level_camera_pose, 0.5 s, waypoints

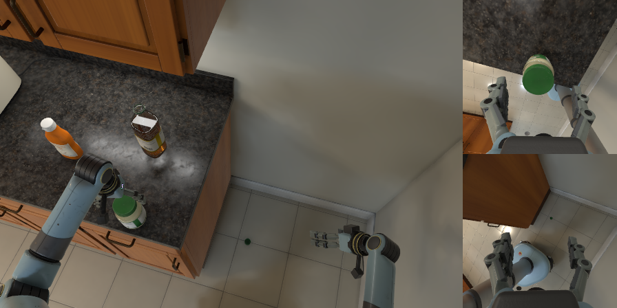R 308 1124 299, -41 82 39, 91 32 27, 94. L -326 975 360, 1 100 3, 100 -1 -3, 104. Camera 2039, 0 88 47, 100 0 0
R577781325459582539591532527094 L419744340501600503600499497104

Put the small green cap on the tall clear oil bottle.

L417755340501600502600499504104
